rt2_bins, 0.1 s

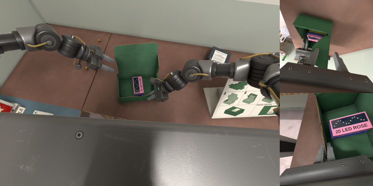R 398 -31 42, -10 56 -82, 98 18 0, 6. L 511 178 173, 12 -68 -72, 99 17 0, 49. Base. Camera 109 5 742, 41 2 -91, 6 -100 0

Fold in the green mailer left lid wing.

0 129 127 134 128 128 128 196 130 130 148 143 129 120 142 128 128 128
